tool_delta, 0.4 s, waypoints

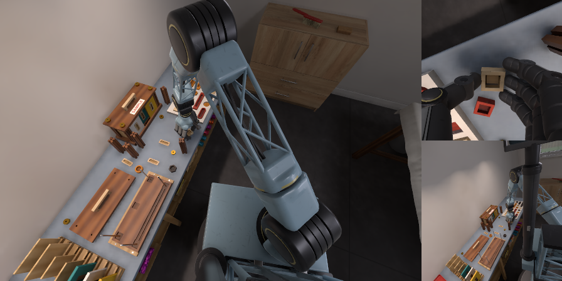R -129 904 563, 0 100 1, -71 0 -70, 34, tips 0 -28 175, 30 25 177, 0 29 178, -30 24 177. Base. Camera 1724, 0 87 48, 100 0 0

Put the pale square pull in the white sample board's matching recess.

R440448465500500525485t500505499i500499500m500492498r500499500 B500500500
